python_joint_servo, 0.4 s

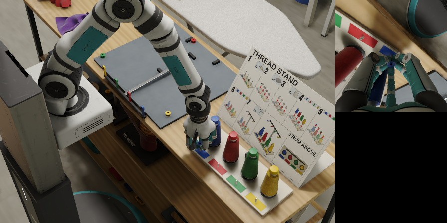R joints 40 31 126 12 20 -126, 401 -265 898, 10 1 -99, 27 96 4, 15, tips 0 -15 146, 15 -5 146, 9 13 146, -10 13 146, -15 -5 146. Torso joints 751. Base. Camera -344 -1069 2259, 41 54 -74, 80 -60 0
arm.servo_j([0.704, 0.533, 2.191, 0.210, 0.354, -2.196])
arm.gripper.move(0.015)
arm.move_thumb(0.000, -0.015, 0.146)
arm.move_index(0.015, -0.005, 0.146)
arm.move_middle(0.009, 0.013, 0.146)
arm.move_ring(-0.010, 0.013, 0.146)
arm.move_little(-0.015, -0.005, 0.146)
torso.move(0.751)
base.move(0.000, 0.000, 0.000)

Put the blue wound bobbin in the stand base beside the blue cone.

arm.servo_j([0.704, 0.590, 2.179, 0.241, 0.308, -2.228])
arm.gripper.move(0.000)
arm.move_thumb(0.000, -0.008, 0.142)
arm.move_index(0.004, -0.001, 0.139)
arm.move_middle(0.003, 0.004, 0.140)
arm.move_ring(-0.003, 0.004, 0.140)
arm.move_little(-0.003, -0.003, 0.140)
